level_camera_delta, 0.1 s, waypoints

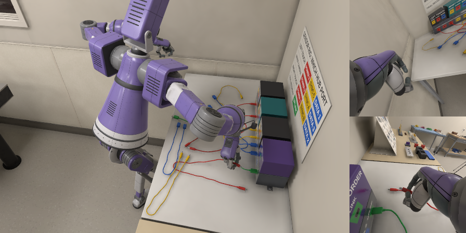R 240 955 680, 29 94 -18, -61 3 -79, 0, tips 18 36 105, 19 56 107, 6 45 63, -10 43 56. L -71 853 1425, 18 98 2, -97 19 -17, 7, tips 17 -31 106, 18 -63 108, 6 -43 74, -10 -40 66. Base. Camera 1041, -2 69 72, 100 3 0

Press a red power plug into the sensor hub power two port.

R515498561501494499500t503521486i505480485m500500500r500499500 L500500500t500500500i500500500m500500500r500500500 B500500500
